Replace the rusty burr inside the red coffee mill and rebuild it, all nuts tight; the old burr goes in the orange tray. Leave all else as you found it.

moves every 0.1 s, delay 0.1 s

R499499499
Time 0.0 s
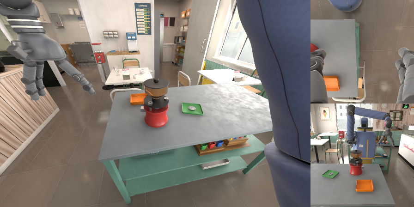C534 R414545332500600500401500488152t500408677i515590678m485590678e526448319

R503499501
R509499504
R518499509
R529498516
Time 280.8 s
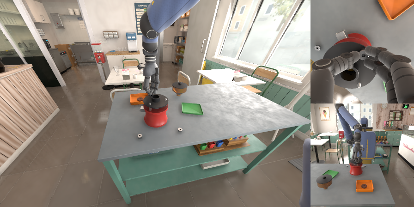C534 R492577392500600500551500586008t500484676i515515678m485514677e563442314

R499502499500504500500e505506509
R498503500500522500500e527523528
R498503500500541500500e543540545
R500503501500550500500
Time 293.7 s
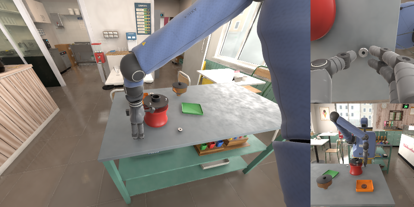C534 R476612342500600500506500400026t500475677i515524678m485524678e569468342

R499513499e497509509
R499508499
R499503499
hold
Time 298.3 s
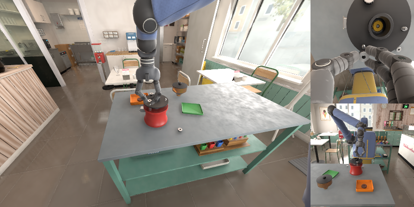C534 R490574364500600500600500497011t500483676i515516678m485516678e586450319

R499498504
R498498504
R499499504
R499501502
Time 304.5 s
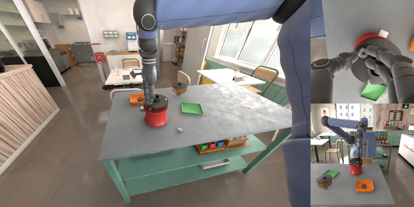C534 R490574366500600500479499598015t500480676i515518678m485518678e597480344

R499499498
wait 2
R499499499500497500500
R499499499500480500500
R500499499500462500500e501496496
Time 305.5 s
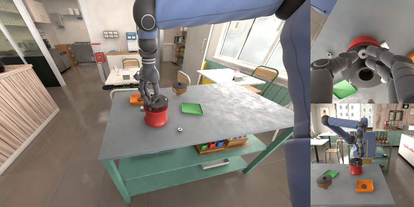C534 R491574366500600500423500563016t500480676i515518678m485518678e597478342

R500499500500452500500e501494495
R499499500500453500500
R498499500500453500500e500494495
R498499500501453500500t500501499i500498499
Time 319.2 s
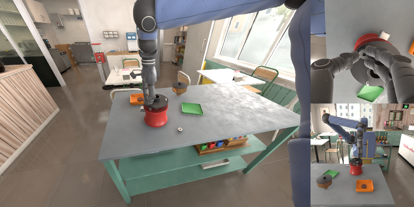C534 R490575365500600500473500596010t500483675i515515677m485516678e596473339

hold
R500498499500480500500
R500499499500460500500t500499500e500495496
R500499499500453500500
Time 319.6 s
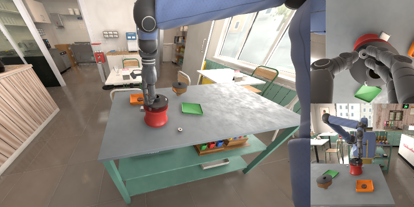C534 R490575365500600500460500592013t500482676i515517678m485517678e596472339

R500498500501452500500e499493494
R500499500501453500500
R499499500500453500500e498494495
R499499500500453500500
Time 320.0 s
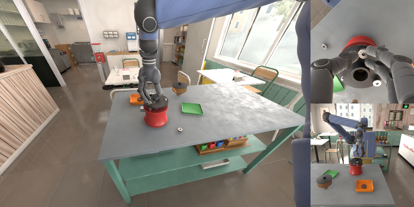C534 R491575366500600500410499543014t500481676i515517678m485517678e596469336

R499499500500453500500e497493494
R499499500500453499500
R499498500501453500500e496492494
R498499500501453500500
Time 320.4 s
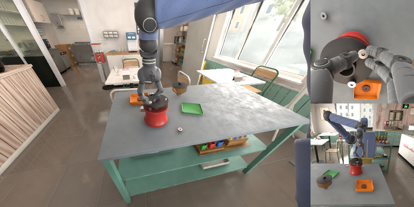C534 R491575366500600500404500472014t500481676i515517678m485517678e594465333

R499499500500452500500e497493494
R498499500500452500500
R498498500500452500500e496492493
R498499499501452500500
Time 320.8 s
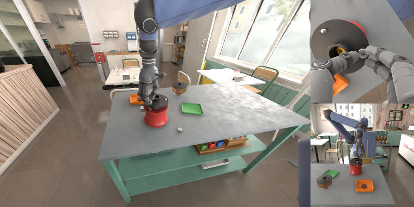C534 R491575367500600500448500415014t500481676i515517678m485517678e592461330

R498499499501453500500e496491493
R498499499500454500500
R498498499500453500500e495491493
R498498499500452500500
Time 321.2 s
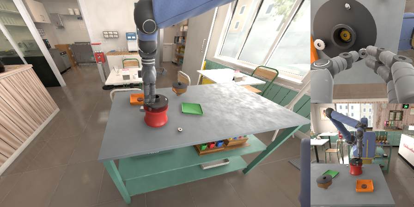C534 R490575367500600500518500402014t500481676i515517678m485517678e590457327

R498498498501452500500e495491491
R498499498501453500500
R499499497500453500500e494492491
R498499497500454500500
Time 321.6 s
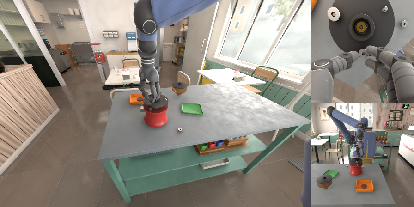C534 R490575367500600500579500439014t500481676i515517678m485517678e587452322

R499499498500454500500e495491491
R499499498500453500500
R499499498500452500500
R499498498500452500500e494491489
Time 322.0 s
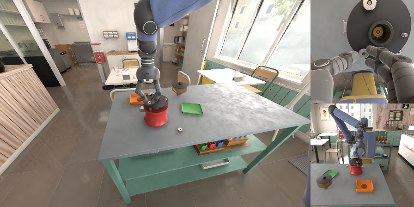C534 R490575367500600500600500497014t500481676i515517678m485517678e583448318

R500498498501453500500
R500499498501453500500e494491490
R500500498500457500500t500504500i500496500m500496500
R499505498500476500500
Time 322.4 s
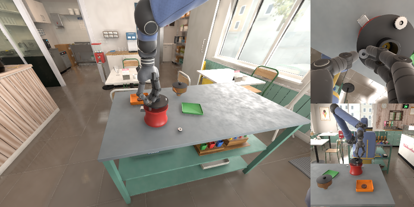C534 R490575366500600501569499572014t500481676i515517678m485517678e580443312

R500509499500492500500t500504500e504509511
R500506499t500502499i500498499
Rt500503499i500497499m500497499
Rt500504498
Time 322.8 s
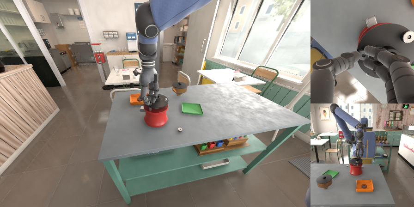C534 R490577366500600500551500586007t500484676i515513678m485514677e580444314

Rm500498500
R499502499500505500500
R498502499500523500500
R498502500500540500500
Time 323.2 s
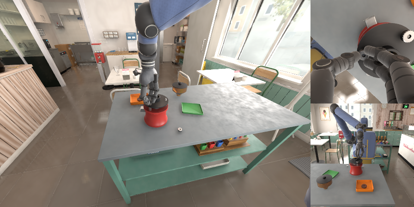C534 R490577366500600500552500585006t500485676i515513678m485514677e580445314

R498502500500547501500t500503499e509512514
R498502500500549501500m500498499
R499502500500548500500
R499502500499548500500e507513513
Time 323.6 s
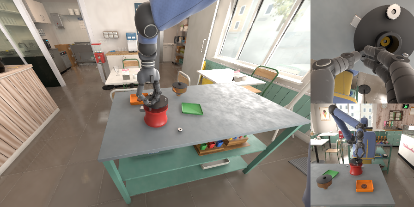C534 R490577367500600500594500533006t500485676i515513678m485514677e584449319

R499501500500548500500
R499501499500548500500
R499502499500549500500e507513512
R499501499500548500500
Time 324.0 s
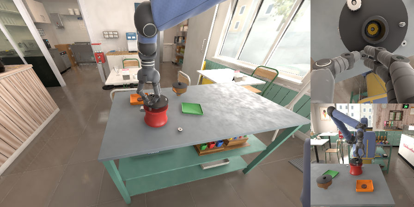C534 R490577367500600500593500462006t500485676i515513678m485514677e587454324

R499501499500548500500e507512511
R500502499500548500500
R500501499500548500500e506512511
R500501498500549500500
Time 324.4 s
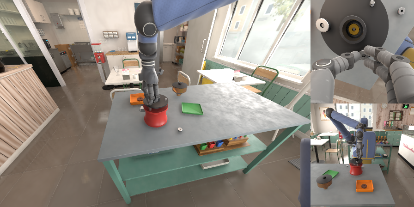C534 R490577367500600500544500410006t500485676i515513677m485514677e589458327

R500501498500548500500e506512510
R500501498500548500500
R500501498500548500500e505511510
R500501498500548500500
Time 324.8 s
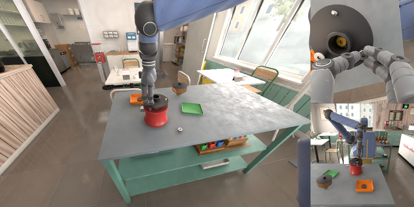C534 R491577367500600500473500404006t500485676i515512677m485514677e592462331

R499501498500549500500e505511509
R499501497499549500500
R500501497499549500500e505512508
R500501497500549500500
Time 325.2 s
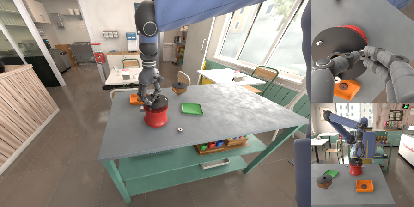C534 R491577367500600500421500439006t500485676i515512677m485514677e594466334

R499501497500549500500e504511508
R499501497500548500500
R499501497500548500500e503510508
R499501497500548500500
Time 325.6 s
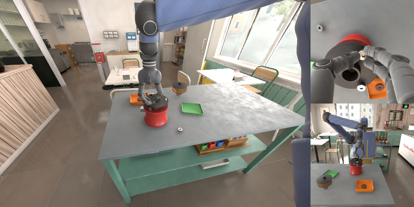C534 R491577366500600500400500508006t500485676i515512677m485514677e595470337

R498501497499549500500e502511508
R498501497499549500500
R498501497500548500500e502510507
R499499497500543500500
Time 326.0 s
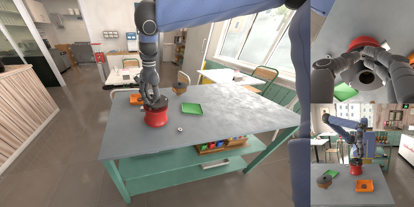C534 R490577366500600500437500578006t500485676i515512677m485515677e596473339

R500495498500524500500t500500501i500502500m500498500e500499499
R500492499500503500500t500496501i500505501m500499500e498485489
R501493499500481499500t500494501i500507501m500502500e497481485
R501496499500465500500t500495501i500506501e498487489
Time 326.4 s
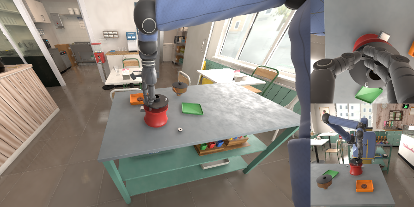C534 R490576365500600500469500595006t500486676i515512677m485515678e596471338

R500498499500458500500e499493494
R500499500500457500500i500501500
R499499500500456500500e498494495
R499499500500455500500t500496500i500504500m500504500
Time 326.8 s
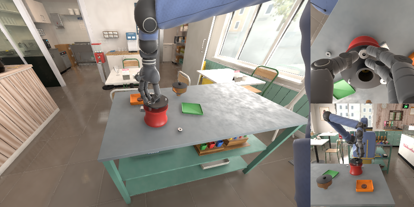C534 R491575366500600500421500561014t500481677i515518678m485518678e595467334

R499498500501456500500e497492494
R499500500501461500500
R500503499500477500500
R500507499
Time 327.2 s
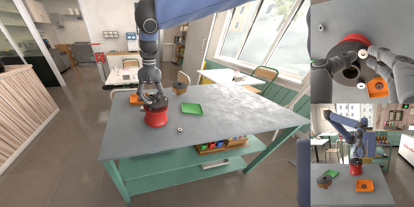C534 R491575366500600500400500501021t500477677i515521678m485521678e593463331

R499508499
R499507499501500500500t500505500i500495500m500495500
hold
Rt500505500i500495500
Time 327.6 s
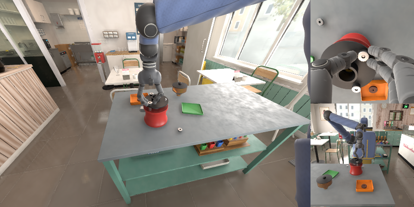C534 R491579366500600500400500494021t500478677i515521678m485521678e593465333

Rt500501500i500495500m500501500
Rt500506497i500496498m500495498
Rt500515493i500490495m500488495
Rt500518492i500488495m500485495
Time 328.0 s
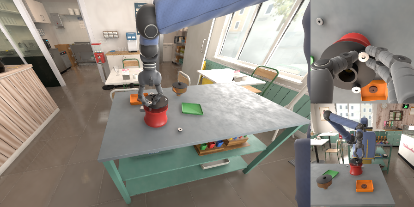C534 R491579366499600500400500494015t500480677i515516678m485519678e594465333

Rm500486495
Rt500518493i500489496m500486495
Rt500520491i500488495m500484494
Rt500522490i500486494m500482493
Rt500523489i500485494
hold
R498498499500503499500
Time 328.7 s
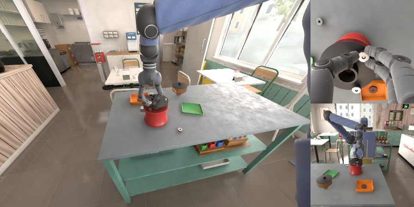C534 R491579366499600500400499494010t500483676i515514677m485517678e594465333

R498498498500514499500e499502502
R498498498500525500500
R499498498500529500500e504507504
R499498498500529500500
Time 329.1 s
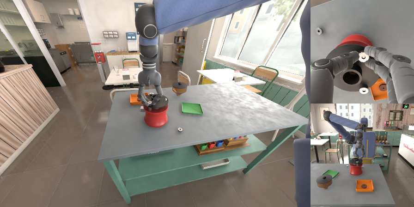C534 R491579366500600500402500519010t500483676i515514677m485517678e593466334

R498498498500530500500e503506505
R498498498500530500500i500486494m500481492
R499499498500529500500
R499499498500527500500e503506504
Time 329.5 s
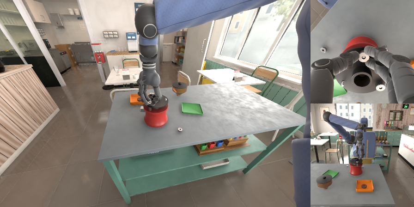C534 R491579366500600500420500560011t500482676i515513677m485518678e594468335

R499499499500495500500
Ri500490495m500477490
hold
hold
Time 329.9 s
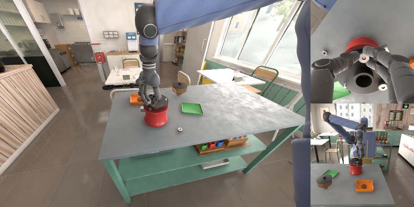C534 R491579366500600500421499562009t500483676i515510676m485519678e595469336

hold
R499499499500500500500i500492497
hold
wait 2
R499499499500500500500
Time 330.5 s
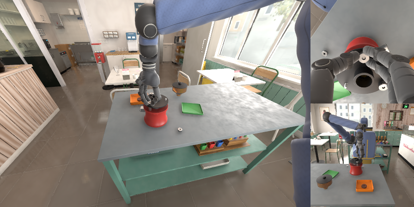C534 R490579365499600500422499562009t500483676i515510676m485519678e595469336

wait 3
Rt500522490i500493498
Rt500511496i500497499m500489496
Rt500499500i500500499m500500501
Rt500498500i500502500m500501500
Rt500497500i500503500m500503500
Rt500497499i500504500m500503499
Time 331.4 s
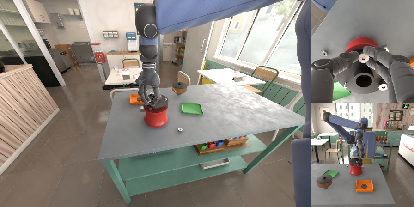C534 R490579365499600500422499562013t500481676i515512676m485521679e595469336

Rm500503500
Rt500498500i500503500m500502500
Rt500499500i500502500m500499500
R499494499500499499500m500499500
R500487500
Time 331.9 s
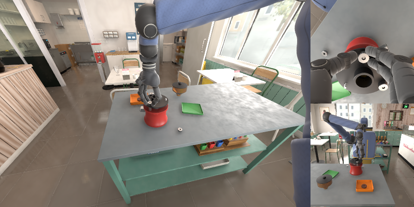C534 R490579365499600500422499562019t500478676i515515676m485524678e595469336

R501481500500498499500t500498501i500505501m500501500
R503477498500496499500i500506502m500501500
R512479495500488500500t500498501i500506502e512490485
R525486492500476500500i500504501e525492481
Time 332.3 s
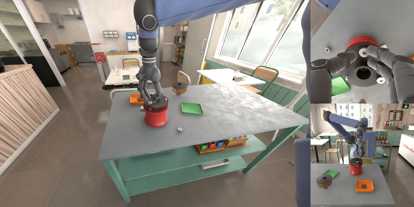C534 R492572365501600500419500559022t500477676i515519677m485523678e595465333

R538493489500466500500t500499500e535497479
R546497488500461500500e541501477
R549500487500459499500e543503476
R547504486500458499500e541505477
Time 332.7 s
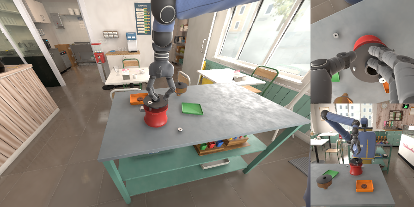C534 R504568362500600500403500524025t500476677i515523678m485524678e610463323

R541510488499458499500e536508481
R532517491499457499500e527511489
R523528493500456499500e520515498
R517539494500456499500e515518506
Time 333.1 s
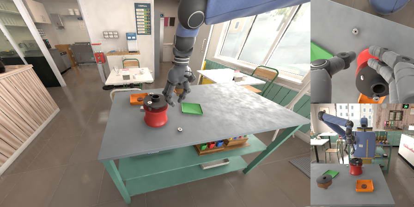C534 R525573357499600500412499453026t500475677i515523678m485524678e625467314

R515547494500456499500e513521512
R514550495500456499500e512523514
R511547496500457500500e509523514
R507541496501457500500e506520514
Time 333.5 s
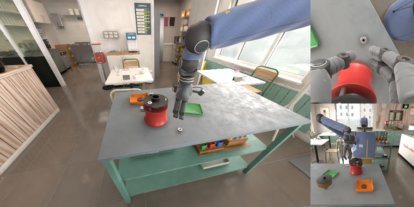C534 R533593355501600499461500408026t500475677i515523678m485524678e630475318

R502531497501462500500e504519514
R500520498500473500500e507524514
R499511499500484500500e509523511
Re506513506
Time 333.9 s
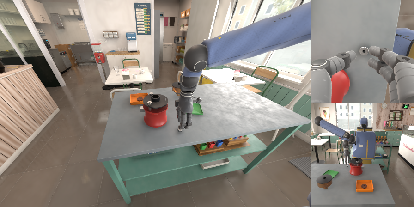C534 R535608354501600500515500401026t500475677i515523678m485524678e632483325

hold
hold
hold
hold
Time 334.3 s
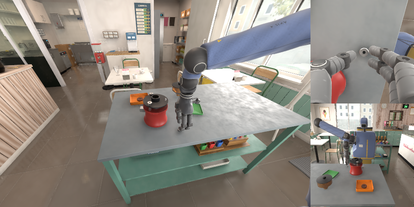C534 R535610354500600500521500402026t500475677i515523678m485524678e633486326

hold
R500499500
hold
hold
R498504498m500499500
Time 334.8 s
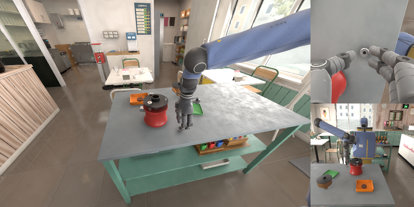C534 R535610354500600500521500402026t500475677i515523678m485524678e633486326

R497509496
R497514497
R498516497
R499513498
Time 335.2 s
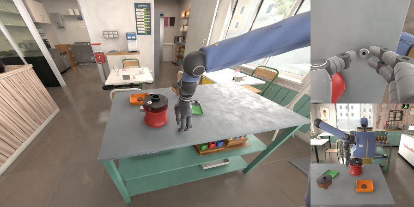C534 R534614354501600500521500402025t500475677i515523678m485523678e632488329

R499508498
R499503498
hold
Rt500504500i500496500m500496500
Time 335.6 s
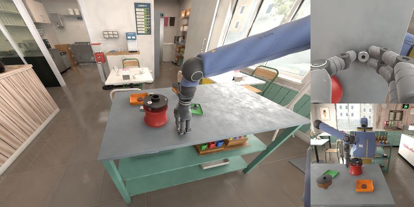C534 R534618353501600500521500402025t500475677i515523678m485523678e631491331

Rt500510500i500490500m500495500
Rt500507500m500495500
Rt500505500i500495500m500495500
Rt500501500i500499500m500499500
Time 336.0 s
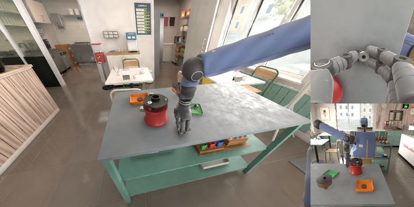C534 R534618353500600500521500402016t500481677i515518678m485519678e632491331

Rt500507497i500496498m500496498
Rt500513495i500491497m500492497
Rt500512495
Ri500491497
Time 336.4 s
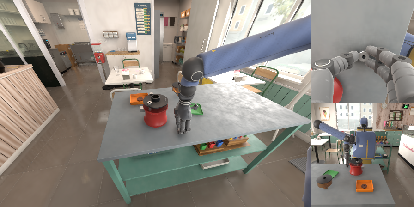C534 R534618354501600500521500402012t500482676i515517678m485518678e632491331

hold
hold
R499492499
R499484499500498500500e504493492
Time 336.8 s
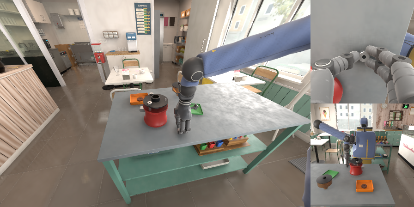C534 R534618353500600500521500402012t500483676i515517678m485517678e632491331

R499472499500489500500e505486486
R499462499500478500500e506482481
R497457501500468500500i500490496m500492497e504481481
R496456503500460500500t500512495i500488495m500490496e500480482
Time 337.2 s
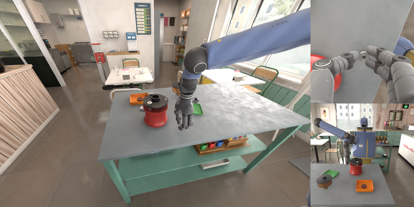C534 R534609353500600500532500405012t500483676i515517678m485517678e633485325

R494456506500458499500t500514494i500487495m500489496e497479484
R491456508500457499500e493479486
R490457509499457500500e491479487
R490458510499458500500e489479488
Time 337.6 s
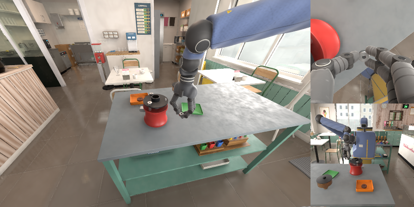C534 R532588356500600501585500448011t500483676i515516678m485517678e631474317

R488462512500458500500e486480491
R485471514500458500500e482483496
R482478518500457500500e478485501
R478487523500456500500e474488508
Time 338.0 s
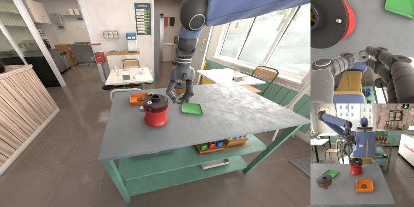C534 R527572362500600500599500511011t500483676i515516678m485517678e624465313

R476494525501456500500e471491512
R480503521501462500500e476496512
R486509514501469500500
R493510506501482500500
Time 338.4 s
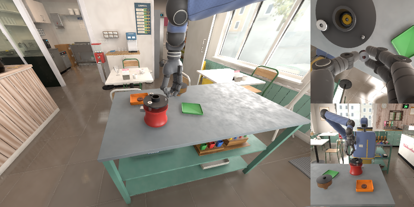C534 R519569372500600499577500563011t500483676i515516678m485517678e611460317

R497509500
R499505498t500511496i500489496m500492497
Rt500509497i500491497m500493498
hold
